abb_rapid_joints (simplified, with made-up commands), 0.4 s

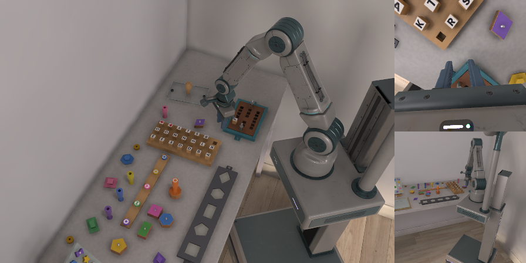R joints 47 30 -3 126 2 25 -61, 321 -305 92, 0 0 -100, 17 -99 0, 28. Torso joints 575. Base. Camera 772 822 1413, -19 -63 -75, -97 24 5
MoveAbsJ [47.1,29.7,-2.6,125.6,2.5,24.9,-61.2], v10, fine, tool0;
g_MoveTo 27.6;
Set_torso [575.3];
Set_base [0.0,0.0,0.0];

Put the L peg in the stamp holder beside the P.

MoveAbsJ [35.2,30.8,-9.0,123.8,9.9,26.4,-44.3], v150, fine, tool0;
Set_base [0.1,0.0,0.0];
